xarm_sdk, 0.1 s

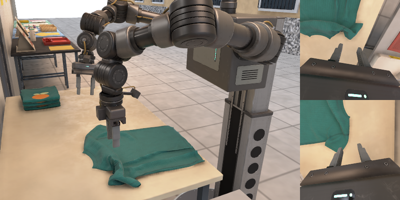R 621 -119 202, 14 28 -95, 98 11 18, 45. L 574 245 167, 0 0 -100, -11 99 0, 44. Base. Camera 701 972 583, -30 -88 -36, -95 31 1
right.set_servo_cartesian([620.7, -118.5, 202.1, 169.5, -14.8, 98.9])
right.set_gripper_position(350)
left.set_servo_cartesian([574.1, 245.3, 166.9, 179.9, 0.0, -173.5])
left.set_gripper_position(344)
base.move(0.0, 0.0, 0.0)

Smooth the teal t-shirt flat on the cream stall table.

left.set_servo_cartesian([575.3, 245.0, 149.7, 180.0, 0.0, -173.5])
left.set_gripper_position(406)
base.move(-0.1, 0.0, 0.0)
